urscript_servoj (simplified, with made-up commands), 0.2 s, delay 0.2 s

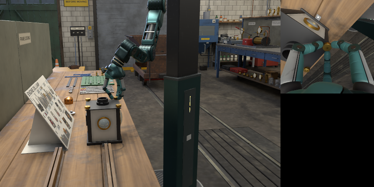R joints -114 31 77 -31 -84 -130, -71 485 186, 0 -2 -100, -50 -87 1, 25, tips 0 -21 151, 18 10 151, -18 10 152. Torso joints 827. Base. Camera -1084 1362 517, 68 -70 -23, -72 -69 -1
servoj([-1.9810, 0.5486, 1.3420, -0.5414, -1.4644, -2.2699])
rq_move(212)
set_thumb([0.000, -0.021, 0.151])
set_index([0.018, 0.010, 0.151])
set_middle([-0.018, 0.010, 0.152])
set_torso([0.827])
set_base([0.000, 0.000, 0.0000])

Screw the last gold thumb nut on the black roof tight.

servoj([-1.8991, 0.4669, 1.4826, -0.1464, -1.2708, -2.9274])
rq_move(206)
set_thumb([0.000, -0.022, 0.152])
set_index([0.020, 0.011, 0.152])
set_middle([-0.020, 0.011, 0.152])
set_base([0.000, 0.000, 0.0005])
